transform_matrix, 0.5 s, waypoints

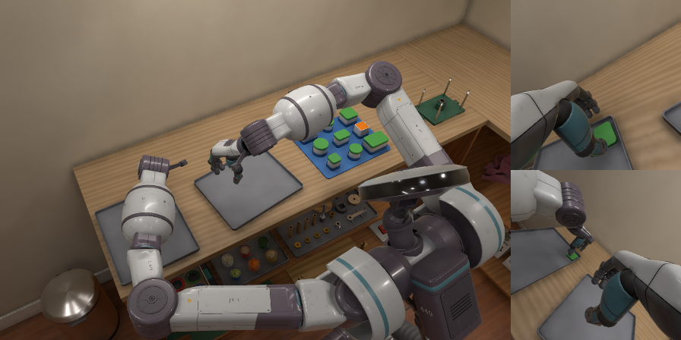R 653 241 192, 0 0 -100, 96 29 0, 53, tips 21 21 153, 34 95 155, 9 95 154. L 852 434 52, 2 0 -100, -100 -4 -2, 59, tips 21 -18 154, 34 -98 155, 9 -97 154. Base. Camera -148 640 1248, 55 -35 -76, -55 -84 -1
right matrix: -0.288 0.958 -0.003 0.653 0.958 0.288 0.003 0.241 0.004 -0.002 -1.000 0.192; gripper: 0.053; thumb: 0.021 0.021 0.153; index: 0.034 0.095 0.155; middle: 0.009 0.095 0.154
left matrix: 0.042 -0.999 0.017 0.852 -0.999 -0.042 0.002 0.434 -0.001 -0.017 -1.000 0.052; gripper: 0.059; thumb: 0.021 -0.018 0.154; index: 0.034 -0.098 0.155; middle: 0.009 -0.097 0.154
base: 0.000 0.000 0.000

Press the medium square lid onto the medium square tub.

right matrix: -0.288 0.958 -0.004 0.653 0.958 0.288 0.004 0.241 0.004 -0.003 -1.000 0.192; gripper: 0.054; index: 0.034 0.094 0.155
left matrix: 0.092 -0.983 0.156 0.903 -0.996 -0.091 0.018 0.440 -0.004 -0.157 -0.988 0.047; index: 0.033 -0.097 0.154; middle: 0.009 -0.098 0.155
